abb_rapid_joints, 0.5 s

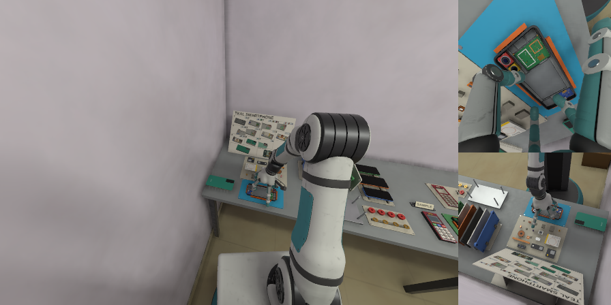R joints 8 28 118 16 33 -95, 525 -26 27, 5 14 -99, 28 95 15, 69, tips 0 -39 144, 113 -36 129, 26 35 146, -26 35 146, -111 -36 131. Torso joints 633. Base. Camera 21 183 781, 73 -2 -69, -3 -100 0
MoveAbsJ [7.8,28.0,118.2,15.8,32.9,-94.6], vmax, fine, tool0;
g_MoveTo 68.6;
Set_thumb [0.0,-39.2,143.7];
Set_index [113.2,-36.5,128.8];
Set_middle [25.8,35.4,146.4];
Set_ring [-26.1,35.4,146.2];
Set_little [-111.4,-36.1,130.5];
Set_torso [633.3];
Set_base [0.0,0.0,0.0];

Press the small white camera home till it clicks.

MoveAbsJ [8.1,27.8,118.3,18.1,33.6,-97.0], vmax, fine, tool0;
g_MoveTo 75.0;
Set_thumb [0.0,-49.5,148.6];
Set_index [113.7,-36.8,128.3];
Set_middle [25.8,35.2,146.4];
Set_ring [-26.0,35.3,146.2];
Set_little [-113.0,-36.6,128.9];
Set_torso [631.5];
Set_base [0.1,0.2,0.1];
